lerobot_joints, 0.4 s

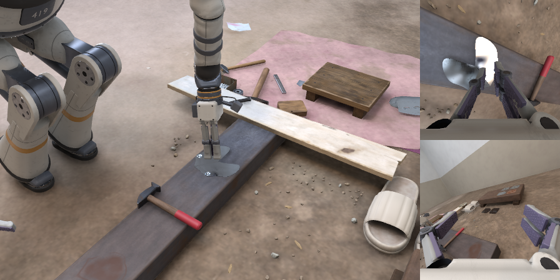R joints 116 67 23 77 78 -84 26, 456 -403 295, 84 54 -7, 48 -80 -35, 120. L joints 134 -6 -13 99 -40 37 -112, 450 205 125, 25 -22 -94, 34 -89 30, 16. Torso joints 29. Camera 988 -573 908, -45 64 -62, 81 58 0
{"right_j1.pos": 115.8, "right_j2.pos": 66.8, "right_j3.pos": 22.7, "right_j4.pos": 76.6, "right_j5.pos": 78.2, "right_j6.pos": -84.5, "right_j7.pos": 26.1, "right_grip.pos": 100, "left_j1.pos": 134.5, "left_j2.pos": -6.2, "left_j3.pos": -12.7, "left_j4.pos": 99.4, "left_j5.pos": -40.1, "left_j6.pos": 37.2, "left_j7.pos": -111.8, "left_grip.pos": 14, "t1.pos": 28.7}

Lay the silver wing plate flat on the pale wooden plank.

{"right_j1.pos": 115.7, "right_j2.pos": 66.7, "right_j3.pos": 22.8, "right_j4.pos": 76.5, "right_j5.pos": 78.2, "right_j6.pos": -84.5, "right_j7.pos": 26.1, "right_grip.pos": 100, "left_j1.pos": 131.5, "left_j2.pos": -5.6, "left_j3.pos": -12.8, "left_j4.pos": 95.9, "left_j5.pos": -40.5, "left_j6.pos": 36.8, "left_j7.pos": -111.2, "left_grip.pos": 14, "t1.pos": 28.8}
